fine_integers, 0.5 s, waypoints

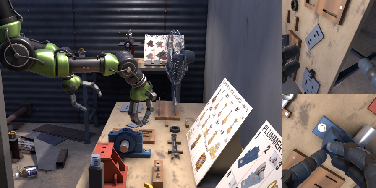R 527 -7 939, 0 0 -100, -74 -67 0, 4, tips 0 -12 146, 12 10 147, -12 10 147. L 282 244 938, 70 14 -70, -68 -19 -71, 80, tips 0 50 145, 12 -48 146, -12 -48 146. Base. Camera 599 -1113 1350, -6 96 -27, 100 7 0
52662,-717,93890,28683,-12734,11,437,0,-1163,14587,1151,978,14661,-1152,989,14675,28155,24396,93837,-19461,15064,-6734,8021,0,4967,14500,1152,-4753,14647,-1152,-4775,14643,0,0,0

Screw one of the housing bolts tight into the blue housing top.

52475,-586,91745,31240,-2817,-8,412,0,-1174,14580,1151,1014,14675,-1151,969,14694,28227,24381,93806,-19459,15059,-6743,8030,0,4946,14501,1152,-4781,14647,-1152,-4804,14643,8,-4,0
